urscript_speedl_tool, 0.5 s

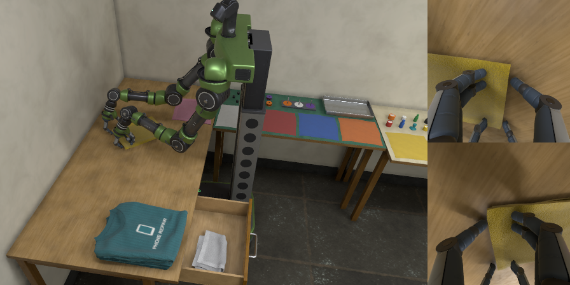R -541 1332 1633, 19 98 -2, 81 -15 57, 41, tips 0 -29 145, 12 29 146, -12 29 147. L -455 1332 1507, 6 98 18, -83 15 -54, 41, tips 0 29 145, 12 -29 147, -12 -29 147. Base. Camera 2113, 3 65 76, 100 -5 0

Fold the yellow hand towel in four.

speedl(in_tool([0.001, 0.012, 0.005, -0.07, -0.01, -0.01]), a=5) # right
rq_move(255) # right
set_thumb([0.000, 0.057, -0.019]) # right
set_index([0.000, -0.047, -0.011]) # right
set_middle([0.000, -0.048, -0.014]) # right
speedl(in_tool([-0.001, -0.011, 0.004, 0.06, 0.00, -0.01]), a=5) # left
rq_move(255) # left
set_thumb([0.000, -0.057, -0.020]) # left
set_index([0.000, 0.046, -0.012]) # left
set_middle([0.000, 0.044, -0.013]) # left
set_base([0.000, 0.000, 0.000])
